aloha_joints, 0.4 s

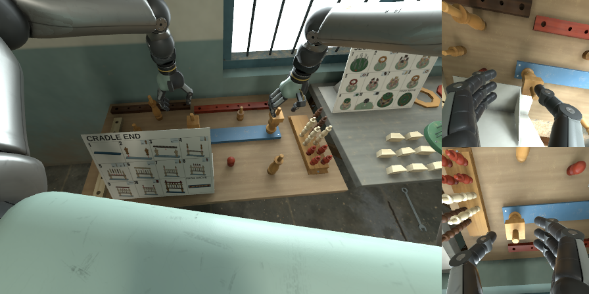R joints 108 23 -123 80 -66 20 45, 616 -175 934, 0 1 -100, -23 97 1, 66, tips 0 -43 145, 23 41 147, 0 41 147, -23 40 147. L joints 107 34 -119 86 -73 15 -112, 590 251 939, -1 2 -100, 29 -96 -2, 66, tips 0 43 145, 23 -41 147, 0 -41 147, -23 -41 147. Torso joints 735. Base. Head 8 60. Camera 121 9 1445, 49 7 -87, 14 -99 0
[1.867, 0.594, -2.071, 1.504, -1.276, 0.263, -1.958, 0.52, 0.000, 0.043, 0.145, 0.023, -0.041, 0.147, 0.000, -0.041, 0.147, -0.023, -0.041, 0.147, 1.881, 0.393, -2.149, 1.404, -1.148, 0.356, 0.779, 0.52, 0.000, -0.043, 0.145, 0.023, 0.041, 0.147, 0.000, 0.041, 0.147, -0.023, 0.040, 0.147, 0.735, 0.000, 0.000, 0.000, 0.136, 1.048]

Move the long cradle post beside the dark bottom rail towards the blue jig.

[1.838, 0.610, -2.151, 1.208, -1.272, 0.336, -2.156, 0.53, 0.000, 0.043, 0.145, 0.023, -0.041, 0.147, 0.000, -0.041, 0.147, -0.023, -0.042, 0.147, 1.888, 0.416, -2.141, 1.453, -1.159, 0.338, 0.803, 0.53, 0.000, -0.044, 0.145, 0.023, 0.040, 0.147, 0.000, 0.041, 0.147, -0.023, 0.041, 0.147, 0.735, 0.000, 0.000, 0.000, 0.136, 1.048]
